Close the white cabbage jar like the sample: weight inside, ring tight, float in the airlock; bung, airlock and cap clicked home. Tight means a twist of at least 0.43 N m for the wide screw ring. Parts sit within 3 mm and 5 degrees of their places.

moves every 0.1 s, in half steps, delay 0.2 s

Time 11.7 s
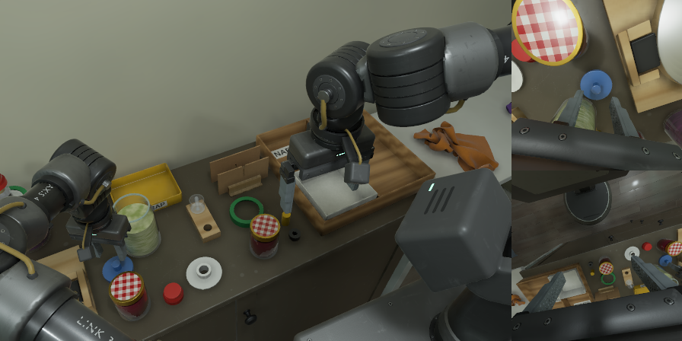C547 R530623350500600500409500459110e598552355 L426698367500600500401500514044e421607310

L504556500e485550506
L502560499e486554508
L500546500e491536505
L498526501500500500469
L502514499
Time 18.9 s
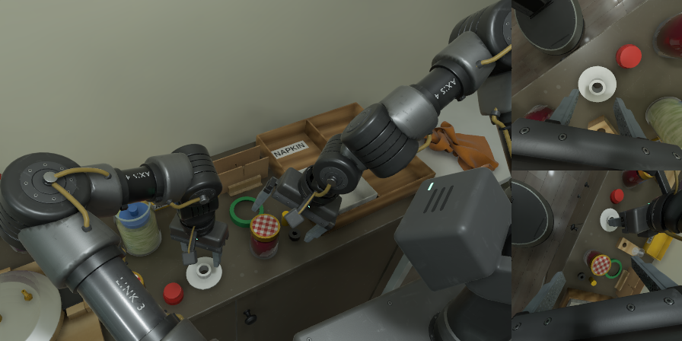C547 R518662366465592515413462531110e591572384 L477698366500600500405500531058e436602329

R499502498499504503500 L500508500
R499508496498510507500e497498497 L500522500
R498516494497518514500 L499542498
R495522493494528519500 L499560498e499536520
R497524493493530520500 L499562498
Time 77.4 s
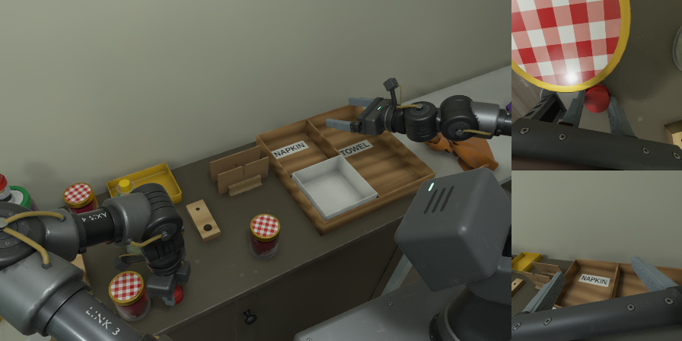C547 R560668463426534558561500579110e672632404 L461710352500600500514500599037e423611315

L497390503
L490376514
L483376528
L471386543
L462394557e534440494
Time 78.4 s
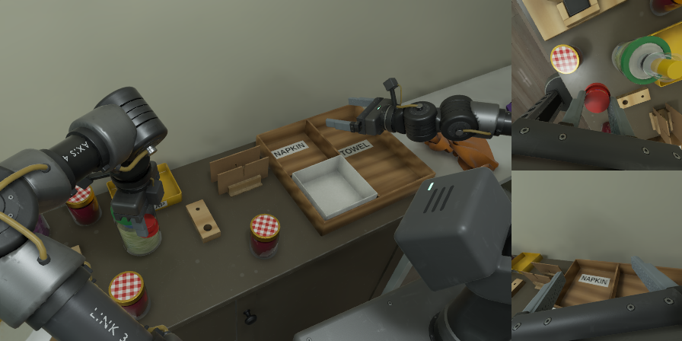C547 R561667462426534558561500579110e672632404 L449661369500600500514500599037e436582309

L441452587e568492577
L449486575e552510574
L465512554
L480520527
hold
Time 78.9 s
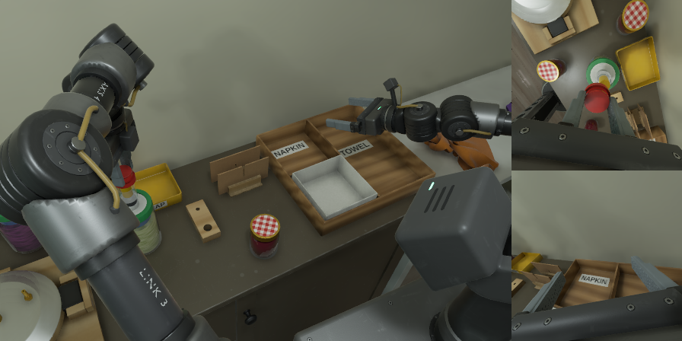C547 R561668463426534558561500579110e672632404 L437652387500600500514500599037e449580325

hold
hold
hold
L501500502
L500504500
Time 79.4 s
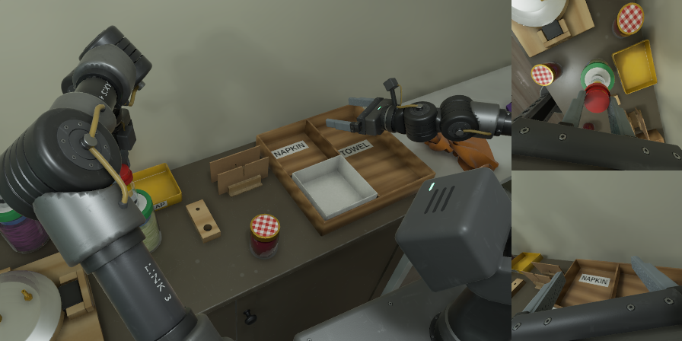C547 R561667462426534558561500579110e672632404 L436653388500600500514500599037e449581326

L500516500
L500530500
L501534502
L501530502
L500524500
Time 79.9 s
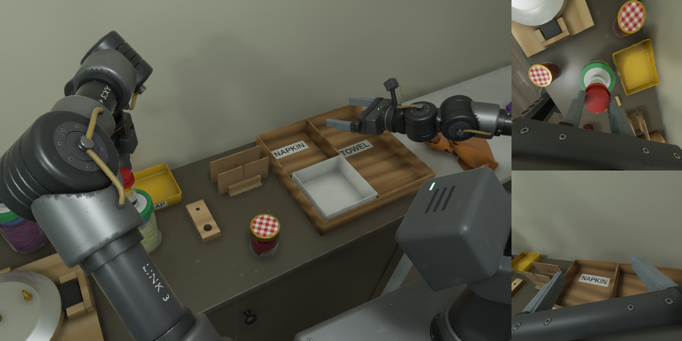C547 R561667462426534558561500579110e672632404 L436658388500600500514500599037e447584326

L501522497502500499500
L499520498
L500520500
hold
hold
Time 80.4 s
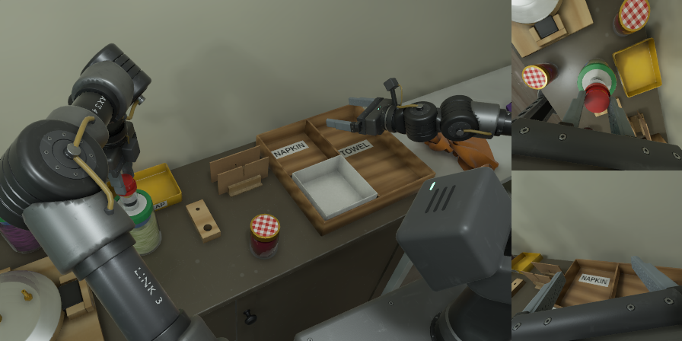C547 R561667462426533558561500579110e672632404 L436661388500600501514499599037e444586325

hold
L498506501
L498498501
L500496500
hold
hold
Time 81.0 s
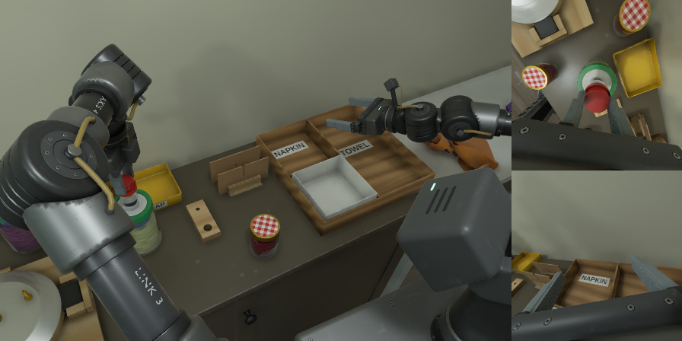C547 R561668463426534558561500579110e672632404 L436662388500600500514500599037e445586326

L500496500
hold
L500496500500500500519
hold
hold
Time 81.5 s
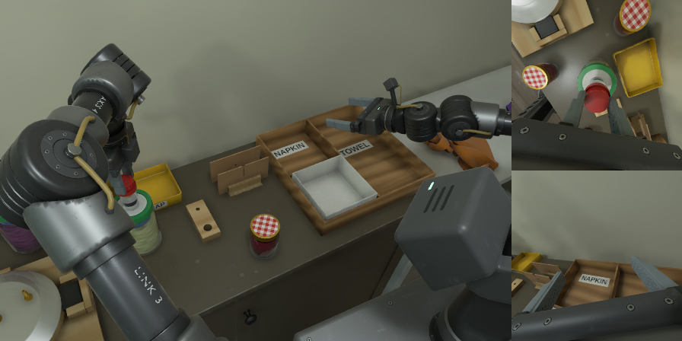C547 R560667463426534558561500579110e672632404 L436662388500600500514500599037e445586326

hold
L500500500
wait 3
L499480498
L499462492
L497452469
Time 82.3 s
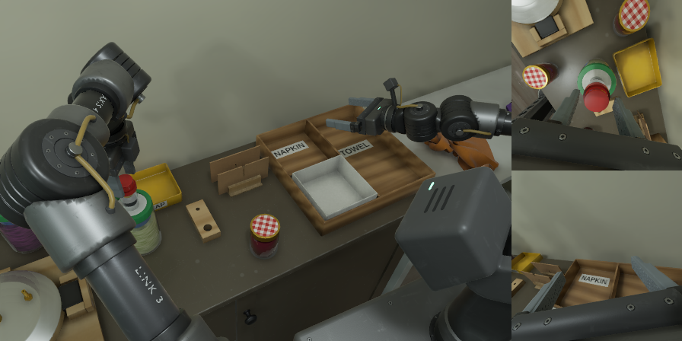C547 R561668463426534558561500579110e672632404 L436661389500600500514500599056e445585326

L492460439500500500540
L486478407500500500540
L481496389500500500540e441484394
L480510379500500500540e437496385
L480516379499500498532e442504387
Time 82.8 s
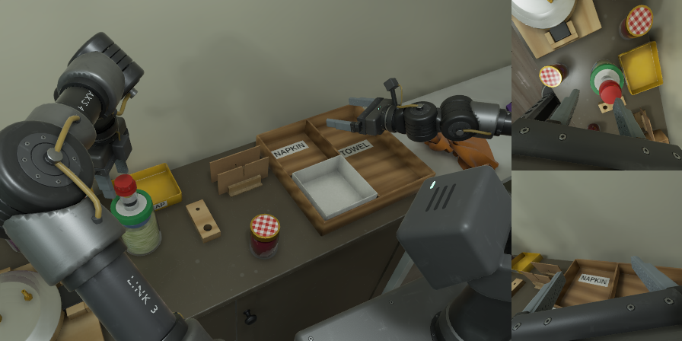C547 R561668463426534558561500579110e672632404 L435653376500600501514499599071e439579311

L483518382
L484516386
L487514404
L490510429
L494506462498500501500
